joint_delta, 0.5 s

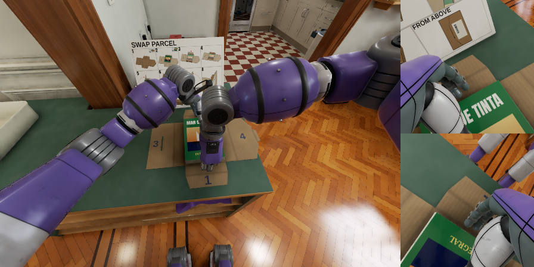R joints 122 30 -110 117 -92 69 83, 415 -48 59, 55 9 -83, -84 -1 -55, 77, tips 15 -1 124, 21 89 127, 4 92 126, -12 95 122. L joints 83 12 -53 78 43 -83 53, 581 -29 51, -30 -26 -92, -95 4 30, 79, tips 15 2 125, 21 -95 126, 4 -90 126, -13 -96 122. Torso joints 401. Base. Camera 172 -4 474, 61 -3 -79, -5 -100 0

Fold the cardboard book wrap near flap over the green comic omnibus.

R524510526518545526492504t500500500i500506499m500503499r500500500 L523499510506506481499503t500500500i500500500m500495500r500501500 B500500500
